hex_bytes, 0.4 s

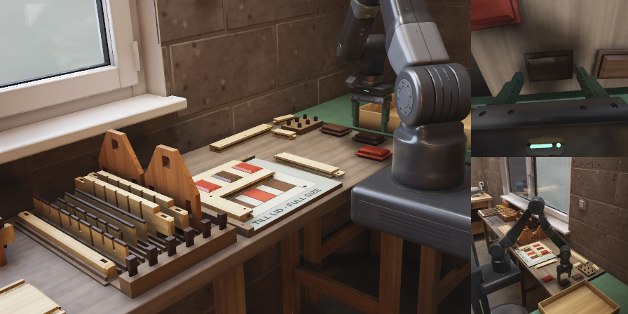R 366 505 1577, -1 100 0, -71 0 71, 85. Base. Camera 1359, -2 35 94, 100 6 0

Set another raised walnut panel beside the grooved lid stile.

80880193680080080039A800800800
